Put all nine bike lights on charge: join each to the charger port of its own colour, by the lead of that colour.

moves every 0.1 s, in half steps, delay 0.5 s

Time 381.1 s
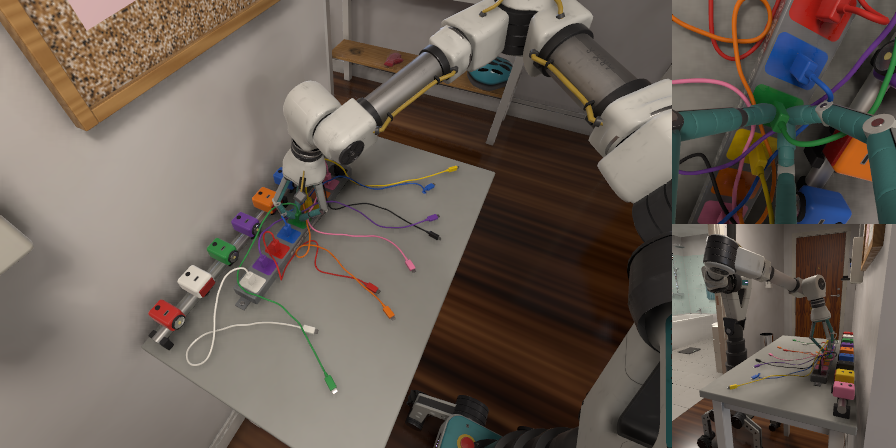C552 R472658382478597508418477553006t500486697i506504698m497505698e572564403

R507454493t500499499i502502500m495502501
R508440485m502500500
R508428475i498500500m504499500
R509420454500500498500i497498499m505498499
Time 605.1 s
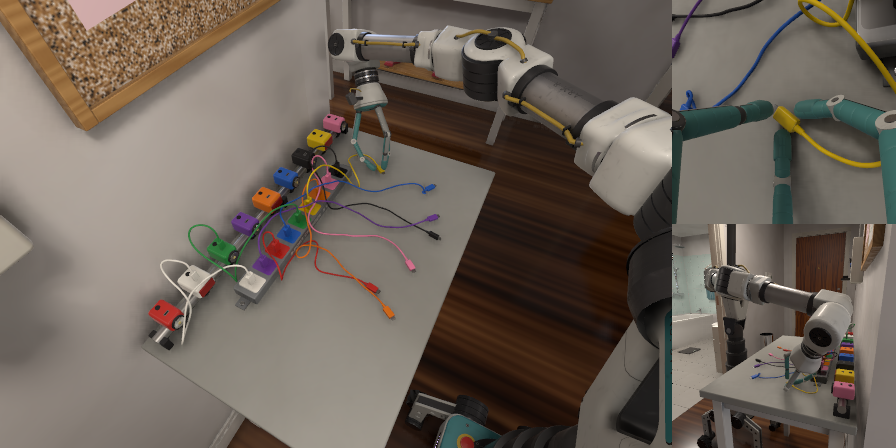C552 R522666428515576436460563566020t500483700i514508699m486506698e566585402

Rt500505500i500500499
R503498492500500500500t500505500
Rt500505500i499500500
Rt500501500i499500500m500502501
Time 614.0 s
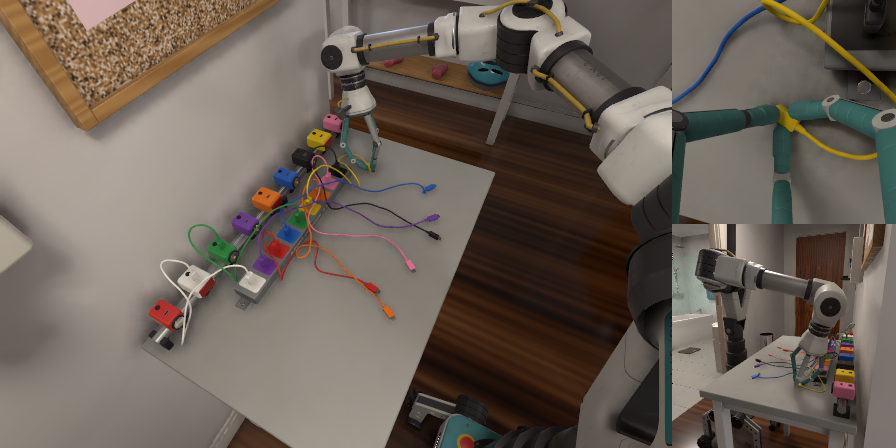C552 R516667430519593468452537580009t500489697i511504697m490503698e578574406

R525490488500494500500
R527490488500486500500
R527490490498474500500i487495495
R527492490498464500500e504498501
R527492492498458498500e502494498
R529494494500456498500
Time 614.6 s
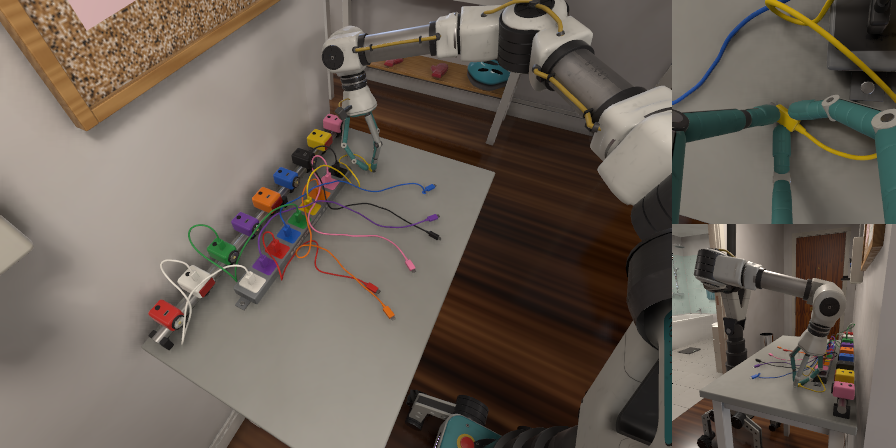C552 R517666429519593468452537580009t500489697i512505698m490503698e581574406

R529494494500456498500
R532498495500456498500
R530498498500456498500
R530496500500456498500
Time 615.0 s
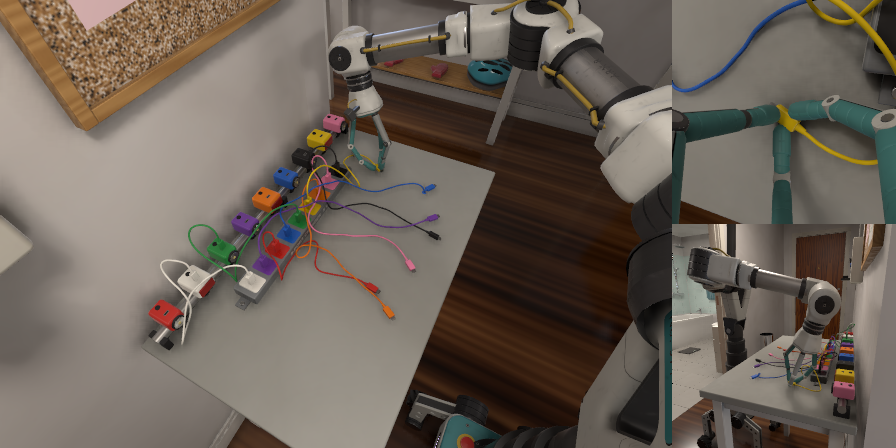C552 R521665428523593470443538573009t500490697i511504698m490503698e584573407

R531496502500454500500
R531496504500454500500
R529498504500456500500
R527498504500456498500e514500502
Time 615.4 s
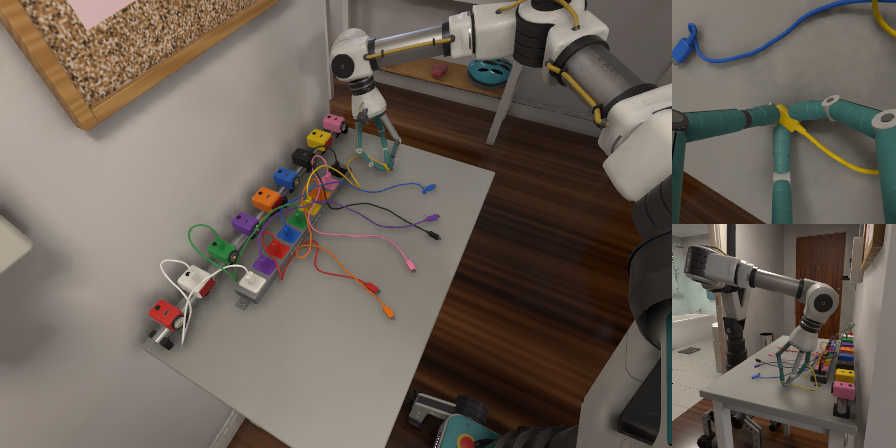C552 R527665428531592477426538555009t500490697i511504698m490503698e586572407

R527500504500456498500e514498502
R525498506500456498500e516500502
R525498508500456498500e520502501
R523498507500456498500e522500499
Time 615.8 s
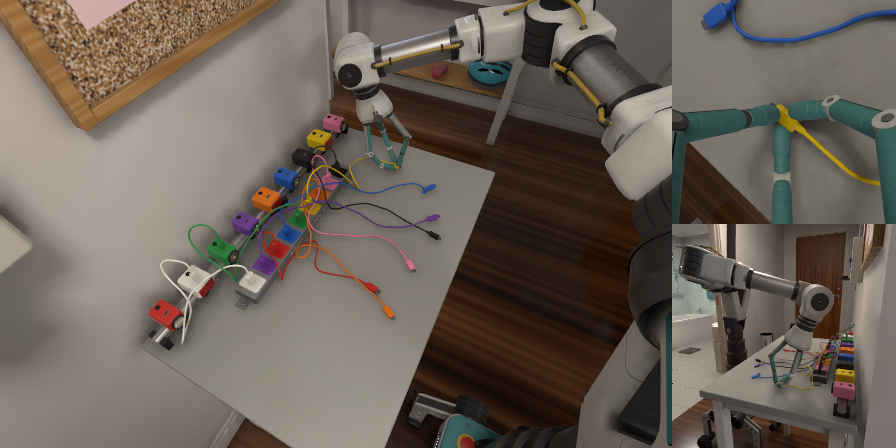C552 R532665429536592486414539534009t500490697i511504698m490503698e590572407

R521500507500454498500
R519500505500454500500
R517502506502458500500
R515502504502462500500
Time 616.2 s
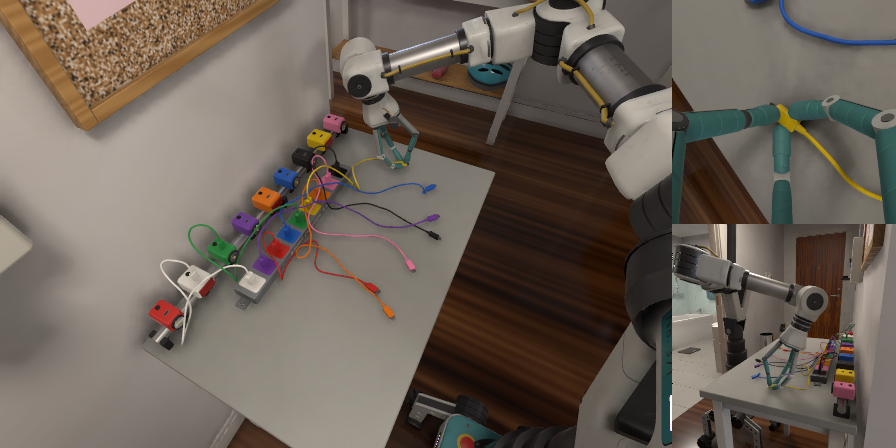C552 R537665432539592496409540510009t500490697i511504698m490503698e594572408

R510500503500468500500
R508500501500474498500
R502502500503484492500
R497506496507492481500
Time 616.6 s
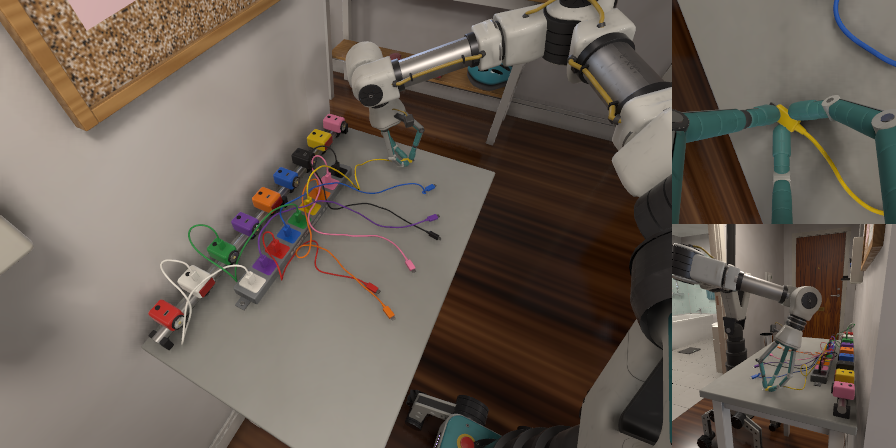C552 R541665434540592506410540485009t500490697i511504698m490503698e598572408

R493506495512498472500
R491506493515500465500
R493508495517500463500e402504494
R493510495517500463500
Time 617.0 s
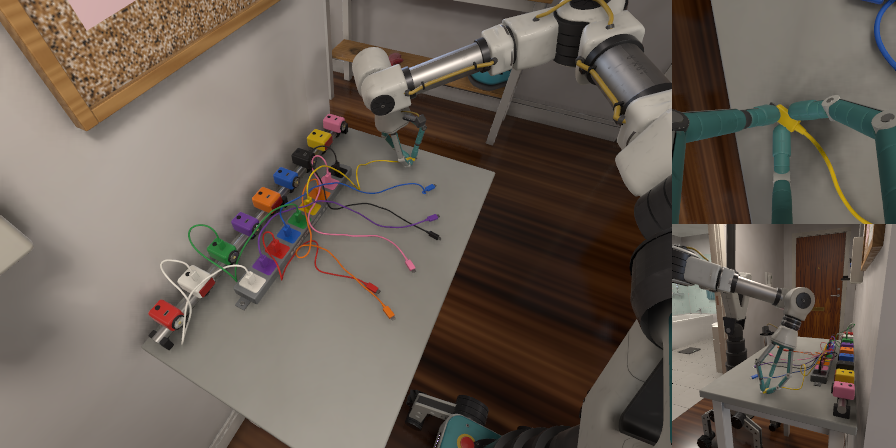C552 R543666436538591514415541467009t500490697i511504698m490503698e602573408

R495508497513500468500i488498497m512498497
R497506496510500472500
R502504498508500483500t500502500i486500497m513500496
hold
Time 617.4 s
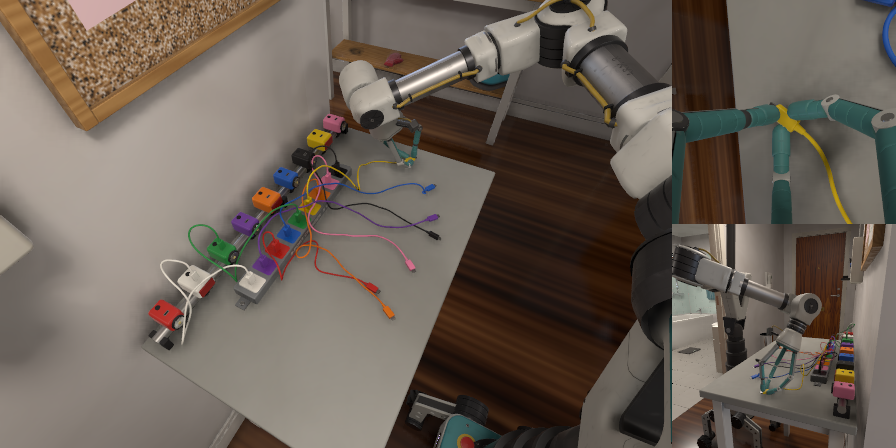C552 R542667436549584521422554467009t500489697i511504697m490503697e593573408

Ri486500496m514500495
hold
Ri486501496
Ri485501496
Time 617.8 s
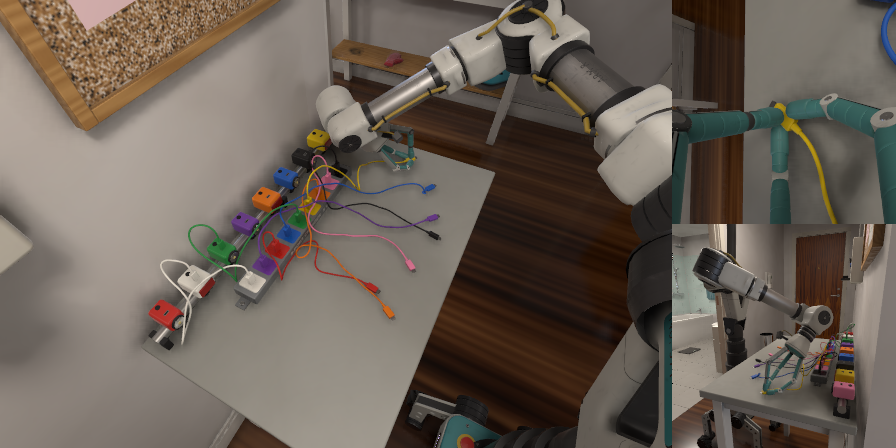C552 R542667436565571527435570472006t500493696i511502697m490501698e578574406

Rt500500499
Rt500499500m515500496
Rm515500495
R504502497
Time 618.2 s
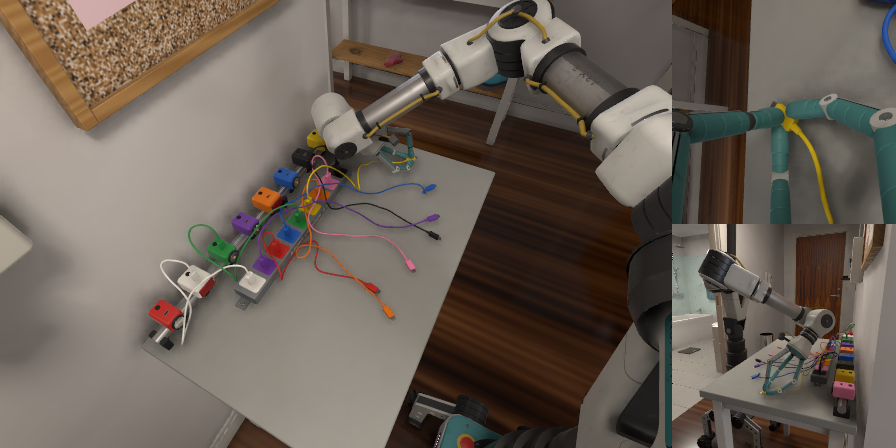C552 R542667436567568529437573473006t500493696i511502697m490502697e575575405

Ri485502496
hold
hold
R502490498m515501496
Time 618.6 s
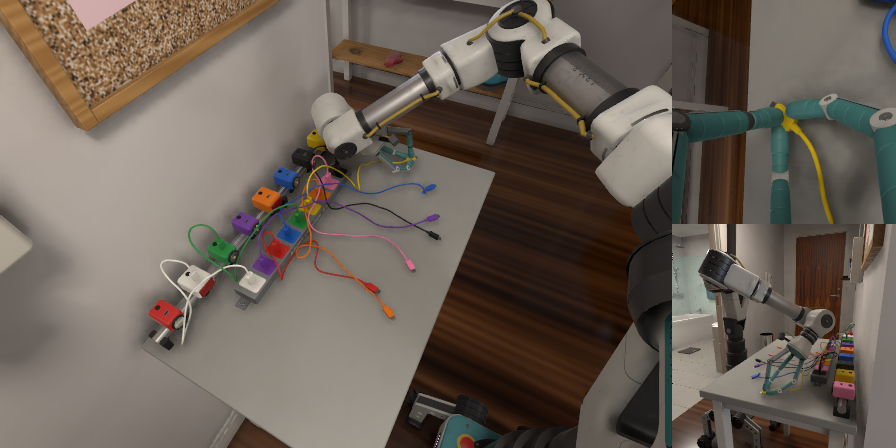C552 R542667436567568529437573473006t500493696i511502697m490502697e575575405

R500478498499500504500t500499501i484502496
R496470499496496511500
R490466497493492519500t500503499i488494496m512496496
R486466498488488526500i489492495
R482470499485486533500
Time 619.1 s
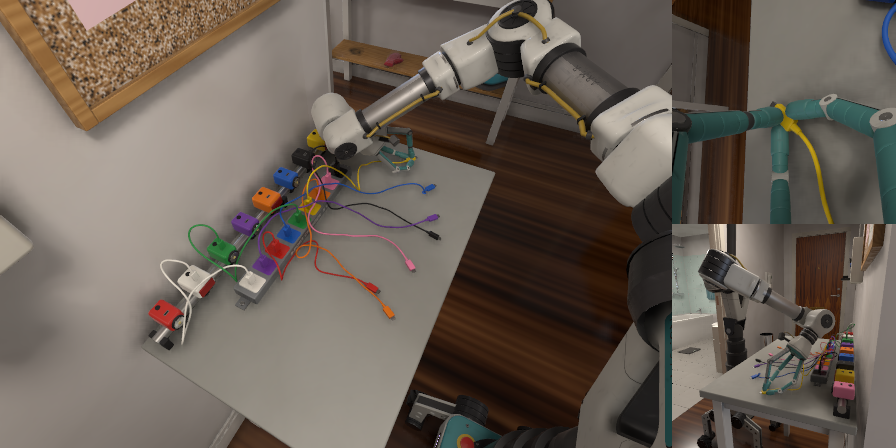C552 R542667436567568529437573473006t500492696i511502697m490501697e575575405

R480472501483484535500i487495495m512499496
R480476501481484535500i487496495m512500496
R476478501479482535500
R476480501479482535500
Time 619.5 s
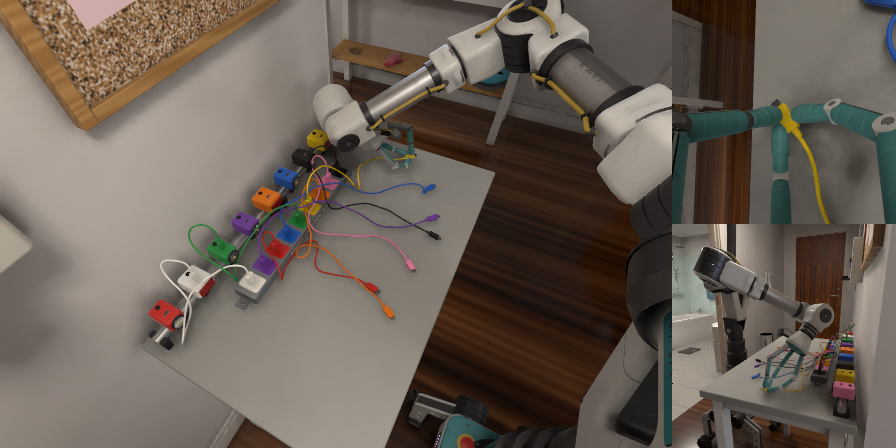C552 R541664436563572529434569470007t500492697i510507698m490501698e580573406

R474482502477482536500
R474484502477482536500i487496495
R474486504475482534500e548500497
R474486504475484534500
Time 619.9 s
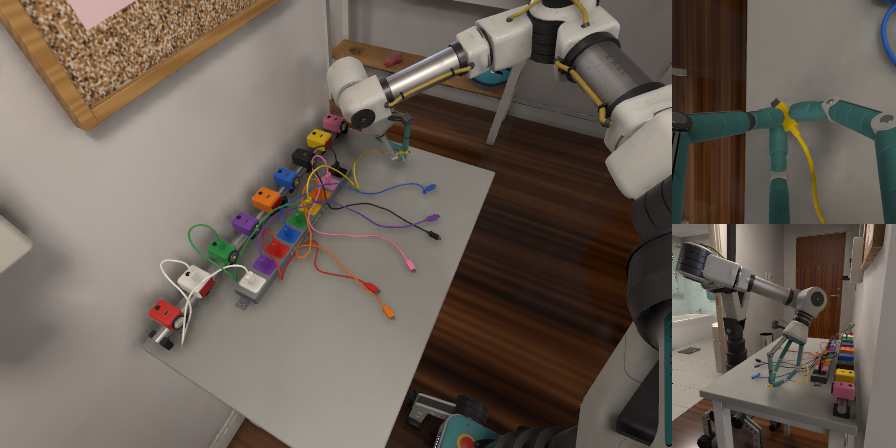C552 R536660436545585526426552458006t500493696i511505698m490500698e592571407

R474488504475484534500t500501500m513500496
R472490504475484534500
R472492504474482532500i487496495
R472492504472482530500
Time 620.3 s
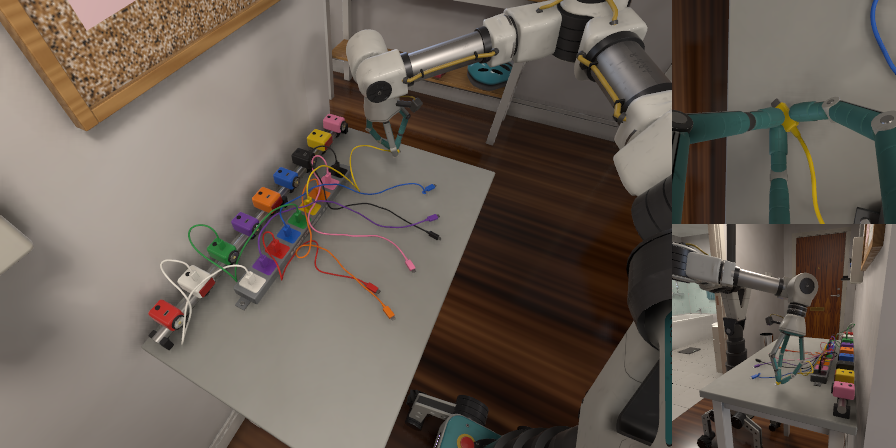C552 R530658436521596515423526442006t500494696i510506698m490500698e605571407

R472494504472482530500m513501496
R472494504470482531500
R470496504470482529500
R470498502470482527500i486495495
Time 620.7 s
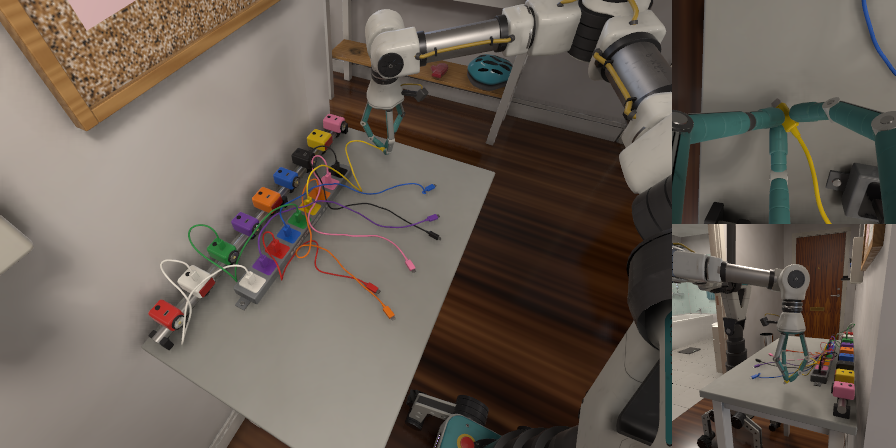C552 R524657436504600503425505434006t500494696i510506698m490500698e610572407

R468498503468484527500
R470500502468484527500m514501495
R470500500467484525500e430512504
R469502498467482525500
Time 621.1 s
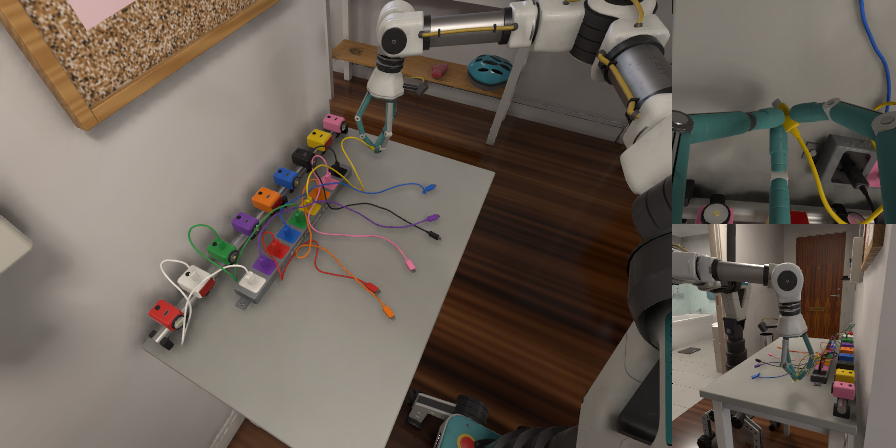C552 R518657436487598485434480428006t500494696i510507698m490500698e611573407

R469502496469484523500
R471504494471486520500
R474506488478488513500
R477506483485492510500t500499500
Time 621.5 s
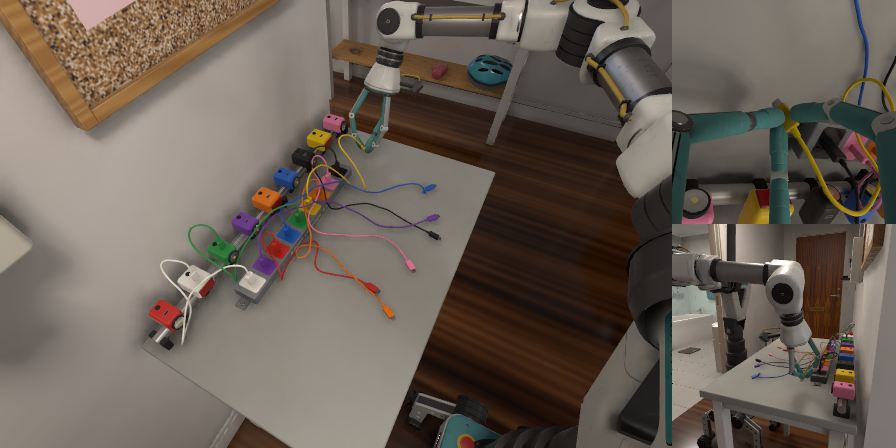C552 R512656436474590465446456428006t500494696i510507698m490500698e605574408

R485502482493496505500
R496500488496498503500
hold
Ri485495494m514502496
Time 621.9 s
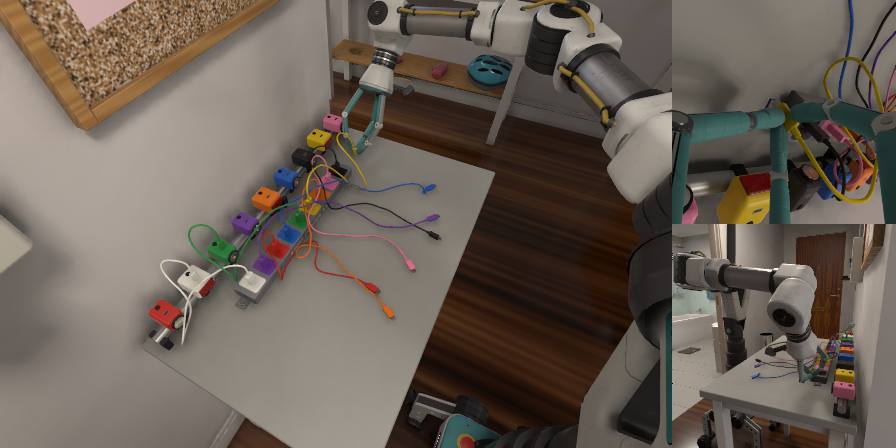C552 R506656435468577446460437434006t500494696i510507698m490500697e592578408

R501496496
hold
hold
hold
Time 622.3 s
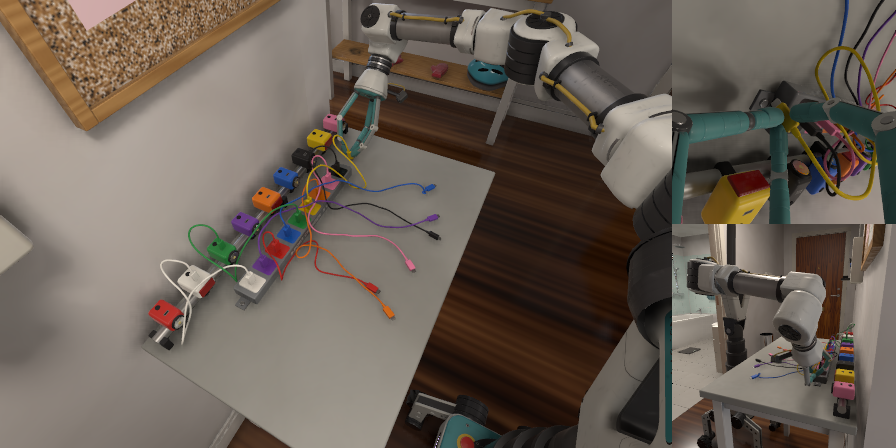C552 R503657432466572439466430437006t500493696i510507698m490500697e585581407

R503494495
hold
hold
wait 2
R498500488
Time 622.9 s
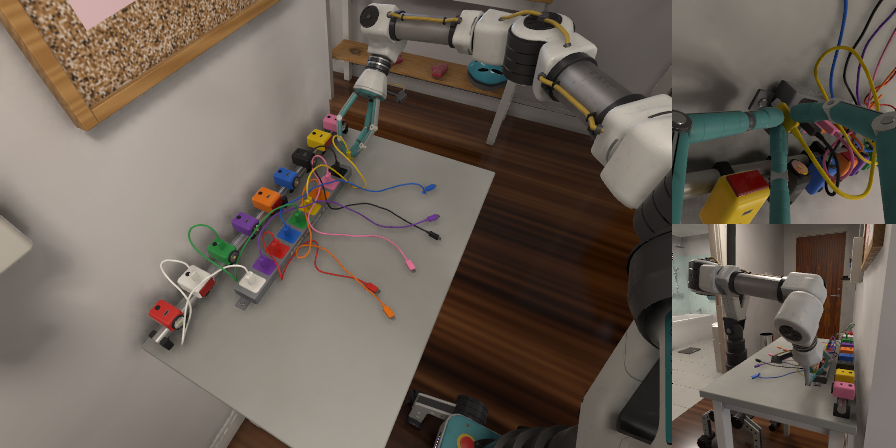C552 R503657432467572439466430437006t500493696i510507698m490500697e585581407

R495506482498500500500
R493512479496500503500
R493516479494500503500
R493516481
R495512482
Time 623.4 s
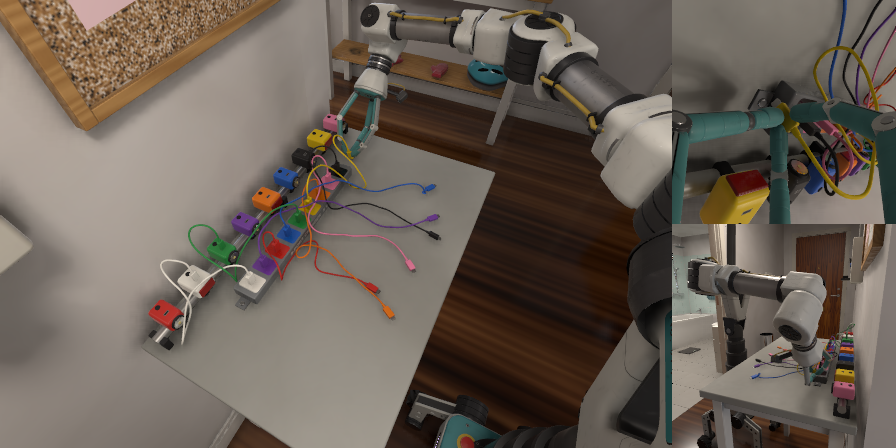C552 R503657432467572439466430437006t500493696i510507698m490500697e585581407

R496506484i484495494
R496500486
Ri485495494m515502495
Ri485496495
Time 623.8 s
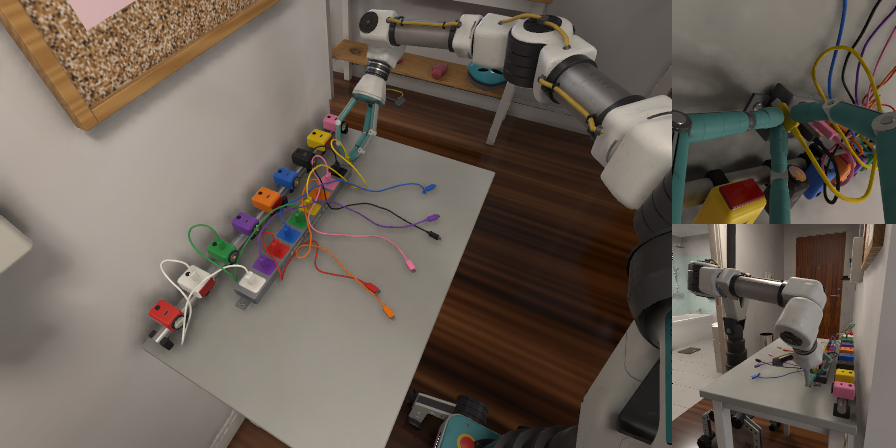C552 R502660429466570437467428439006t500493696i510507698m490500697e585582407

R499498490i486497496
Rm516501495
Rt500500501i486497495
Ri485497495
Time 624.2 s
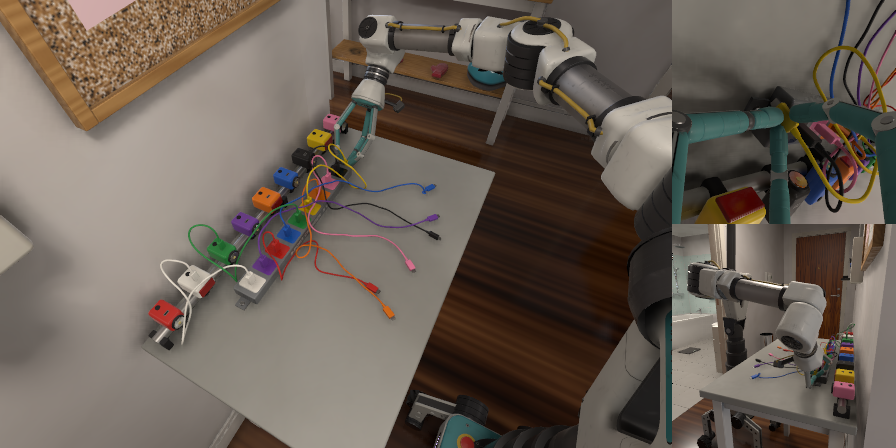C552 R501661428466570437466428439007t500492696i510506698m490501698e585583407

R498496488i492498498m508501498
R496494486t500500499i500500501m501500500
R496492484t500500499i501501500m499501500
R495492482t500499500i501502500m499502500
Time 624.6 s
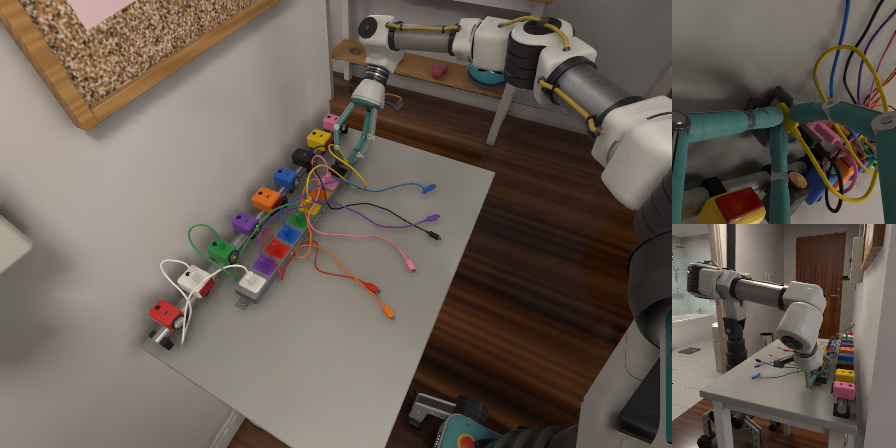C552 R501661428466570437466428439007t500492696i510506698m490501698e585583407

R495492482t500499500i501502500m499503500
R495490482502500500500i502501500m499502500
R493492483504500497500t500502499e494492499
R493490483508500497500i501500500
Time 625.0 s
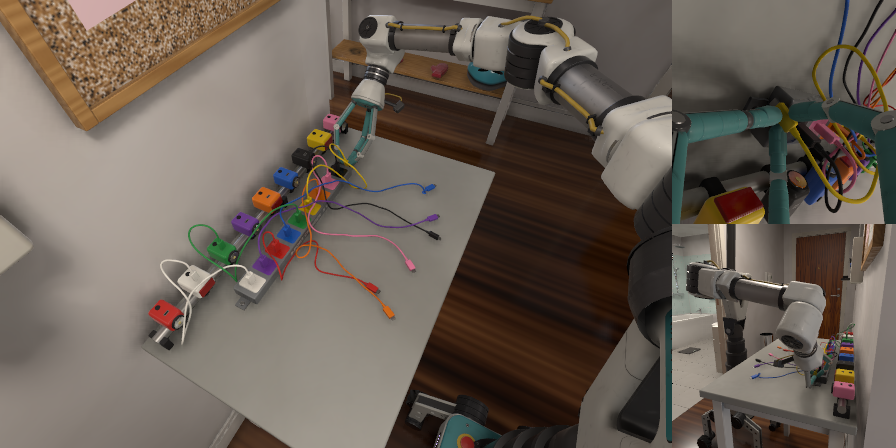C552 R501661428466570437466428439009t500491696i511506698m488500698e586583407

R493492483508498497500t500505499
R493492483508498497500
Rt500508498
hold
